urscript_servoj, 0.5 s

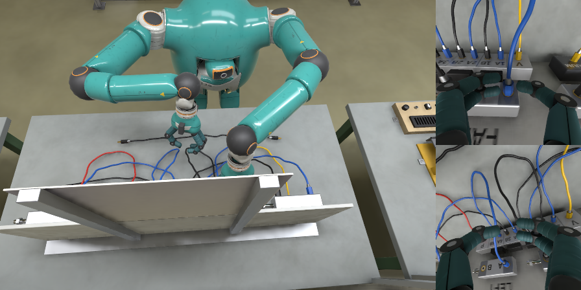R joints 106 58 -61 115 83 -102 10, 484 -130 185, 33 -11 -94, 35 94 2, 24, tips 0 -21 129, 12 20 130, -12 20 131. L joints 128 33 -96 60 105 -76 -39, 642 19 187, 28 0 -96, 2 100 0, 23, tips 0 21 129, 12 -20 130, -12 -20 130. Torso joints 438. Base. Camera 836 -70 931, -43 6 -90, 7 100 3
servoj([1.8499, 1.0110, -1.0705, 2.0155, 1.4499, -1.7832, 0.1676]) # right
rq_move(207) # right
set_thumb([0.000, -0.021, 0.129]) # right
set_index([0.012, 0.020, 0.130]) # right
set_middle([-0.012, 0.020, 0.131]) # right
servoj([2.2322, 0.5747, -1.6802, 1.0446, 1.8368, -1.3318, -0.6810]) # left
rq_move(208) # left
set_thumb([0.000, 0.021, 0.129]) # left
set_index([0.012, -0.020, 0.130]) # left
set_middle([-0.012, -0.020, 0.130]) # left
set_torso([0.438])
set_base([0.000, 0.000, 0.0000])

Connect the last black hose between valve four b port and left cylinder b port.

servoj([1.8536, 1.1042, -1.1546, 2.0913, 1.4784, -1.7655, 0.3776]) # right
rq_move(200) # right
set_thumb([0.000, -0.023, 0.129]) # right
set_index([0.012, 0.022, 0.130]) # right
set_middle([-0.012, 0.022, 0.130]) # right
servoj([2.3256, 0.6626, -1.6965, 1.1853, 1.8762, -1.3828, -0.5366]) # left
rq_move(200) # left
set_thumb([0.000, 0.023, 0.129]) # left
set_index([0.012, -0.022, 0.130]) # left
set_middle([-0.012, -0.022, 0.130]) # left
set_torso([0.440])
set_base([0.000, 0.000, 0.0001])
